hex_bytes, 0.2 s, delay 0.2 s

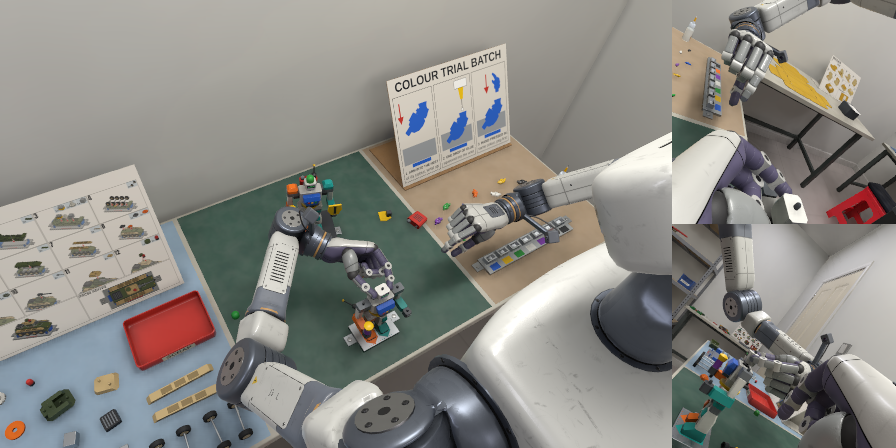R 296 809 569, -64 70 -30, -64 -71 -30, 19, tips 15 23 124, 15 71 126, 7 43 74, -10 41 66, -21 39 59. L 129 786 455, 50 28 -82, -85 -4 -53, 13, tips 14 -27 124, 16 -66 125, 7 -45 62, -10 -43 56, -22 -41 51. Base. Camera 960, 4 79 61, 100 -5 0

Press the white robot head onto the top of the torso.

800800800800800800CCB8008008008008008008008008008008008008008008007F3800804800800800FFF800800800800800800800800800800800800800800800800800800
